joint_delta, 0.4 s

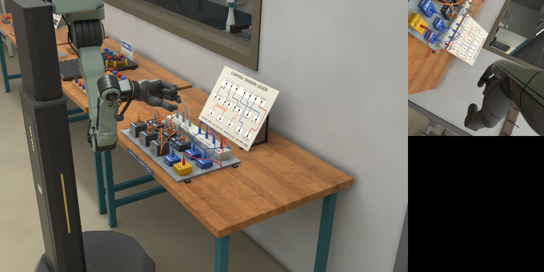R joints 101 17 134 89 -107 -112, 253 -400 390, 71 -64 -30, 66 75 -5, 31, tips 21 22 130, 22 91 132, 8 52 90, -13 49 80. Torso joints 616. Base. Camera -574 -1835 1078, 49 75 -44, 84 -54 1

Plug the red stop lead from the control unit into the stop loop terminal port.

R504507498504500504499t500500500i500500500m499500500r500499500 B500500500
